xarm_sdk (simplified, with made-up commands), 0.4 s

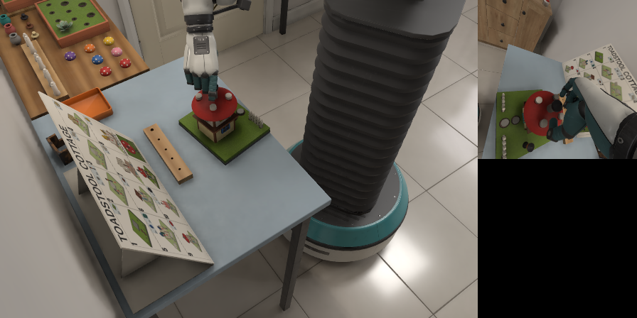R 416 -306 962, 0 1 -100, 86 51 0, 32, tips 16 14 108, 16 79 109, 7 43 74, -10 40 64, -22 39 58. Base. Camera 1043 107 1684, -52 -29 -80, -46 89 -2
arm.set_servo_cartesian([416.0, -306.3, 961.9, 179.8, -0.5, 121.0])
arm.set_gripper_position(285)
arm.move_thumb(15.8, 14.1, 108.3)
arm.move_index(15.8, 79.4, 109.1)
arm.move_middle(6.6, 43.2, 73.7)
arm.move_ring(-10.0, 40.3, 63.8)
arm.move_little(-21.7, 39.0, 58.4)
base.move(0.0, 0.0, 0.0)

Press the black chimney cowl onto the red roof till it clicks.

arm.set_servo_cartesian([414.4, -295.0, 990.6, 180.5, -0.5, 120.9])
arm.set_gripper_position(284)
arm.move_index(15.7, 80.0, 109.2)
arm.move_middle(6.6, 43.2, 73.6)
arm.move_ring(-10.0, 40.3, 66.1)
arm.move_little(-21.5, 39.4, 59.5)
base.move(0.0, 0.1, 0.0)
